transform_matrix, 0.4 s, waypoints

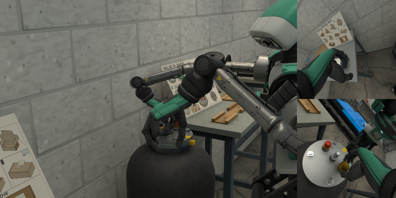R 522 -138 73, -1 -2 -100, -99 -16 1, 34, tips 17 22 124, 24 70 125, 6 71 125, -10 43 56, -22 42 51. L 339 399 232, 0 -1 -100, -99 -17 0, 44, tips 15 -17 125, 24 -76 125, 6 -77 125, -10 -40 66, -22 -39 60. Base. Camera 89 1193 567, 34 -91 -26, -94 -34 -3
right matrix: 0.165 -0.986 -0.009 0.522 -0.986 -0.165 -0.019 -0.138 0.018 0.012 -1.000 0.073; gripper: 0.034; thumb: 0.017 0.022 0.124; index: 0.024 0.070 0.125; middle: 0.006 0.071 0.125; ring: -0.010 0.043 0.056; little: -0.022 0.042 0.051
left matrix: 0.169 -0.986 -0.004 0.339 -0.986 -0.169 -0.008 0.399 0.007 0.005 -1.000 0.232; gripper: 0.044; thumb: 0.015 -0.017 0.125; index: 0.024 -0.076 0.125; middle: 0.006 -0.077 0.125; ring: -0.010 -0.040 0.066; little: -0.022 -0.039 0.060
base: 0.000 0.000 0.000

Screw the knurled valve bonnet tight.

right matrix: -0.640 -0.768 -0.013 0.521 -0.768 0.640 0.000 -0.138 0.008 0.009 -1.000 0.070; gripper: 0.018; thumb: 0.017 0.036 0.121; index: 0.023 0.064 0.124; middle: 0.005 0.065 0.123; ring: -0.010 0.044 0.056
left matrix: 0.169 -0.986 -0.004 0.339 -0.986 -0.169 -0.008 0.399 0.007 0.006 -1.000 0.231; ring: -0.010 -0.040 0.067; little: -0.021 -0.040 0.059
